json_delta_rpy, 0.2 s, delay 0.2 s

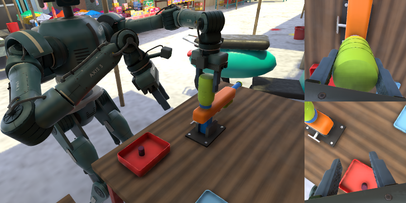R 501 -99 1010, 42 23 -88, 50 -87 1, 46. L 579 67 1002, 1 0 -100, 94 -33 1, 56. Base. Camera 752 -552 1313, -48 72 -50, 86 51 -7

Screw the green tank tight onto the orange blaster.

{"left": {"position": {"x": 0.1, "y": -0.2, "z": 0.8}, "rotation": {"roll": 0.3, "pitch": -0.3, "yaw": -23.6}, "grip": 0.43}}
